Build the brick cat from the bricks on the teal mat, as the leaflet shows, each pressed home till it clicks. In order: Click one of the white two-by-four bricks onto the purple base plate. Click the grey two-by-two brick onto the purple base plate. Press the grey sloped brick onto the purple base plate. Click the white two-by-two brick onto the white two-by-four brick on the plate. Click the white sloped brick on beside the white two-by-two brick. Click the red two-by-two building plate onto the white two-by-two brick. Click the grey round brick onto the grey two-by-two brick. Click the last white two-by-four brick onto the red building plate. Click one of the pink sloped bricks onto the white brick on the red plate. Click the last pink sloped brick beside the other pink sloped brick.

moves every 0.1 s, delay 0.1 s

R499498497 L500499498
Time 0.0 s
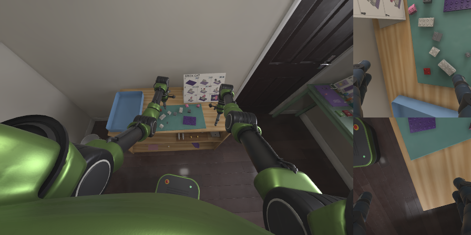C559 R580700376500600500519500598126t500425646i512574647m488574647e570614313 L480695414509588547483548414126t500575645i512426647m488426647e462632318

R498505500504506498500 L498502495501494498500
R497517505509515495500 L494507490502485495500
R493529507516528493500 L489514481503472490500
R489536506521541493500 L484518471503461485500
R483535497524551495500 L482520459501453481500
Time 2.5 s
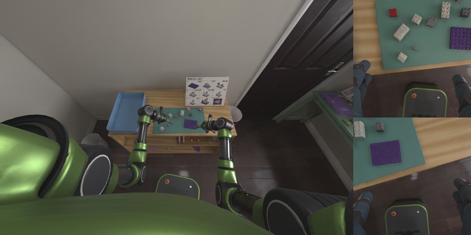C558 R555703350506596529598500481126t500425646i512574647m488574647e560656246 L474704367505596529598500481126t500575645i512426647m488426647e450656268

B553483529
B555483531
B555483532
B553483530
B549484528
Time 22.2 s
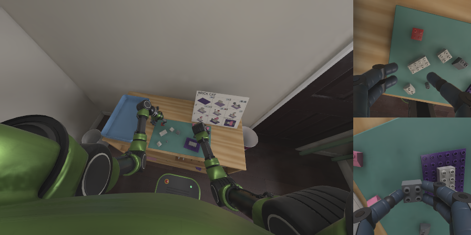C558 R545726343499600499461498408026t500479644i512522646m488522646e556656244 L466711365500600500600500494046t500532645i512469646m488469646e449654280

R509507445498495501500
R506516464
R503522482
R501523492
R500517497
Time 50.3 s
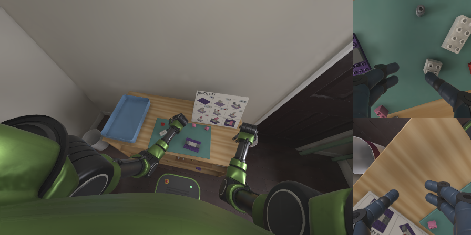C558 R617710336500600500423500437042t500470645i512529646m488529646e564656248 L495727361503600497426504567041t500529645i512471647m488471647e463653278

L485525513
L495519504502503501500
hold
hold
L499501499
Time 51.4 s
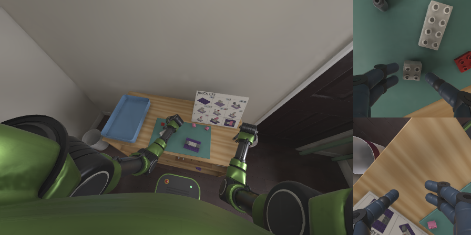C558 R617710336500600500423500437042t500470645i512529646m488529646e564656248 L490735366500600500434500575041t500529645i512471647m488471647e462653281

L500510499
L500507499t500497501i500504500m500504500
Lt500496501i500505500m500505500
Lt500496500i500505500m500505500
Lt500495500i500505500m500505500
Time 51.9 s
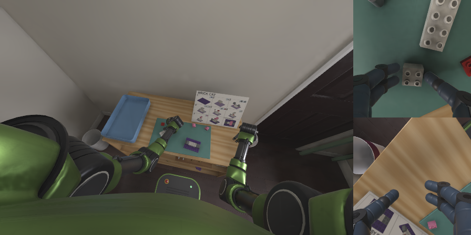C558 R617710336500600500423500437042t500470645i512529646m488529646e564656248 L490739366500600500434500575037t500527646i512474647m488473647e463652282

Lt500494500i500505500m500505500
Li500505500m500505500
Lt500499500i500501500m500501500
Lt500491496i500507497m500507497
Lt500482492i500514495m500514495
Lt500476489i500519493m500518493
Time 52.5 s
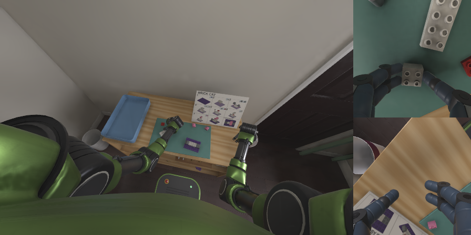C558 R617710336500600500423500437042t500470645i512529646m488529646e564656248 L490739366500600500434500575027t500522645i512478646m488478646e463652282

L499498500t500478491
L499488500m500518493
L501476498500501499500
L508464492500507499500
L518459484500514499500
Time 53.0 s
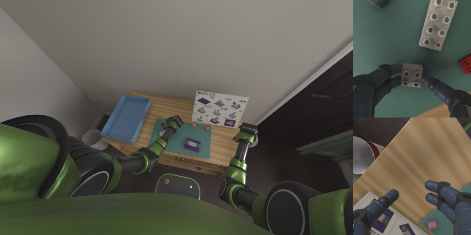C558 R617710336500600500423500437042t500470645i512529646m488529646e564656248 L490737366500600500434500575026t500521644i512478646m488478646e463653281

L535466470499527500500
L550478458499538500500
L560489450499546500500
L564495446499548499500
L563498446498548499500
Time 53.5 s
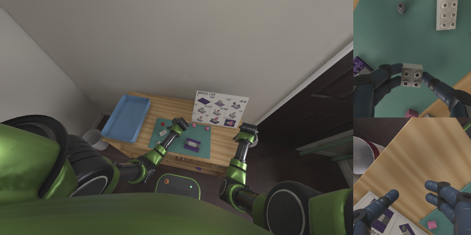C558 R617710336500600500423500437042t500470645i512529646m488529646e564656248 L505725355500600499466501594026t500521644i512478646m488478646e460655270

L561500449498546499500
L552502457498540499500
L540505466499532499500
L525511478499520499500
L512516488
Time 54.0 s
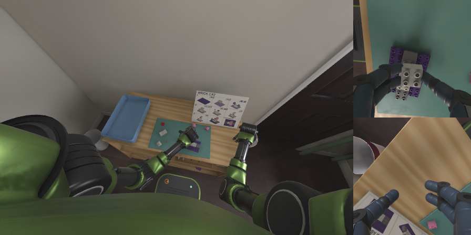C558 R617710336500600500423500437042t500470645i512529646m488529646e564656248 L528725335499600498528503596026t500521644i512478646m488478646e459656265

L504514495
hold
L500503499
hold
hold
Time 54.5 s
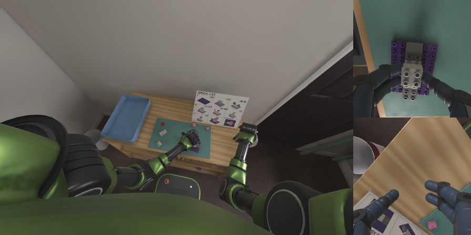C558 R617710336500600500423500437042t500470645i512529646m488529646e564656248 L531730334499600497533503594026t500521644i512478646m488478646e460656265

hold
L499503500
L499506500500500501500
L499507500
L499506500
L499505500
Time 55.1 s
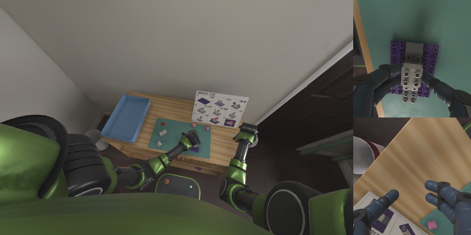C558 R617710336500600500423500437042t500470645i512529646m488529646e564656248 L530731334498600497533504594026t500521644i512478646m488478646e460656265

L499505499
L499504499
L499505499
L499506499
L499508499
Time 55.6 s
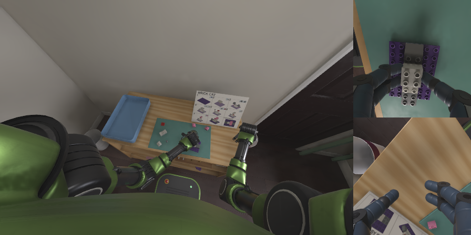C558 R617710336500600500423500437042t500470645i512529646m488529646e564656248 L531733334498600497533503594026t500521644i512478646m488478646e461656266

L499509499
L499509499
L499508500497500501500t500481493i500520493m500519494
L499508500495500501500
L499507500495500501500t500479492i500519494m500518495
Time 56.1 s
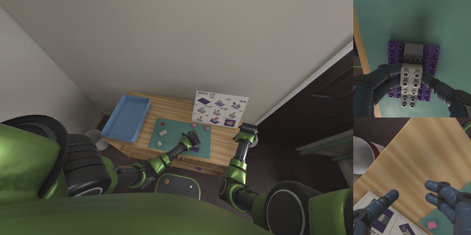C558 R618710337500600500423500437042t500470645i512529646m488529646e565656249 L531734335498600497533504594025t500520644i512478646m488478646e462656267

hold
hold
hold
hold
L498504498502500500500t500490497i500510498m500510498
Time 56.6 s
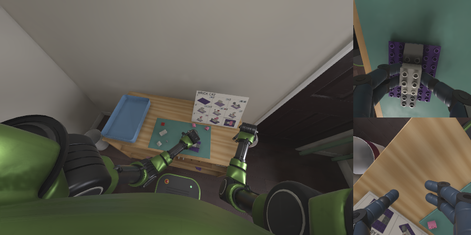C558 R618710337500600500423500437042t500470645i512529646m488529646e565656249 L531734335497600492533508594025t500519643i512477646m488477646e463655268

L498502497504500499500t500500499i500501500m500501500
L498500497505500499500t500501500i500499500m500499500
L499499497t500502500i500498500m500498500
L499497498t500503500i500497500m500497500
L499494498t500506501i500496500m500496500
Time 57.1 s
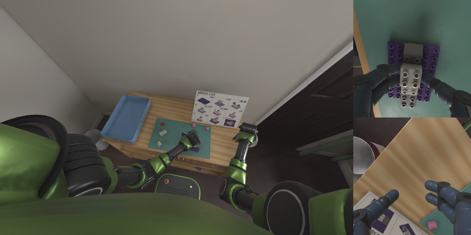C558 R617710336500600500423500437042t500470645i512529646m488529646e564656248 L530734334498600497533504594030t500522644i512474647m488474647e461656266

L499485498t500508502m500497500
L495477499500498500500t500506502
L475477500500489500500t500503501
L450482500500479500500t500501500
L429490499501470499500
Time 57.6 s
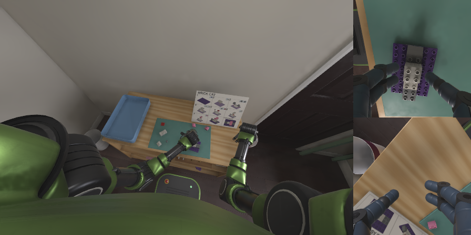C558 R617710336500600500423500437042t500470645i512529646m488529646e564656248 L527727334498600497527503596041t500529645i512471647m488471647e458656264

L418494499501465499500
L412497499502462500500
L411498500502461501500
L410499500502461501500
L412500500501461501500
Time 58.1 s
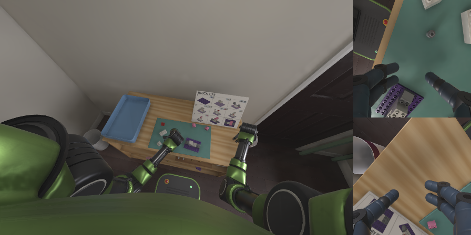C558 R618710336500600500423500437042t500470645i512529646m488529646e565656248 L495725334501600498479502598042t500530645i512471647m488471647e446657252

L416503499501463502500
L426507499501467502500
L448518499501478502500
L471528499
L488525499501495501500
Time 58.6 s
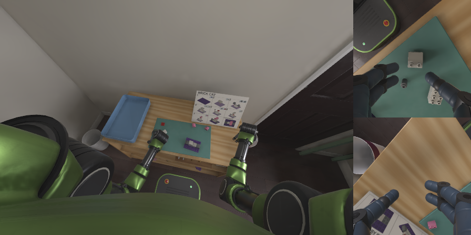C558 R618710336500600500423500437042t500470645i512529646m488529646e565656248 L466728334501600500440501580042t500530645i512471647m488471647e443655242

hold
hold
L500502499
hold
hold
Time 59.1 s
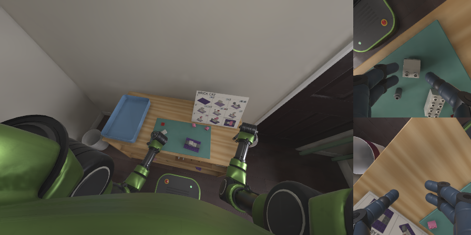C558 R618710336500600500423500437042t500470645i512529646m488529646e564656248 L464734334500600500438500578042t500530645i512471647m488471647e444656243

L501501500
L503503500499500500500
L503507500
L502512500
L500514499
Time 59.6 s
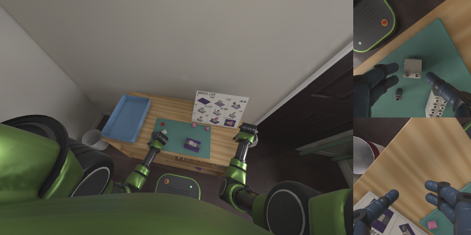C558 R618710336500600500423500437042t500470645i512529646m488529646e564656248 L465736334500600500438500578042t500530645i512471647m488471647e444656244

L499514499
L499510499
L500507500t500496500i500505500m500505500
hold
Lt500495500i500505500m500505500
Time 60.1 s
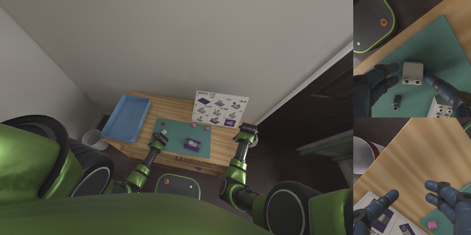C558 R618710336500600500423500437042t500470645i512529646m488529646e564656248 L465740334500600499438500578038t500528645i512473647m488473647e445656245

L500500499t500496500i500506500m500505500
Lt500496500i500505500m500505500
Lt500496500i500506500m500505500
Lt500497499i500503499m500503499
Lt500489496i500509497m500509497
Lt500481492i500515494m500515494
Lt500479491i500516494m500516494
